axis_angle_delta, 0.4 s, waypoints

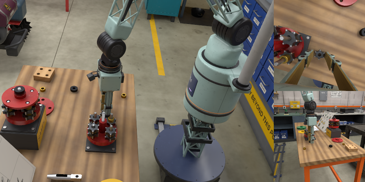R 600 315 26, 0 0 -100, 18 -98 0, 56. Camera 615 1255 924, -11 -77 -63, -99 4 13

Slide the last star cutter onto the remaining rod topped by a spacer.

position: 0.0 0.0 0.1; rotation: 0.44 -0.90 0.02 0.1; gripper: 1.6
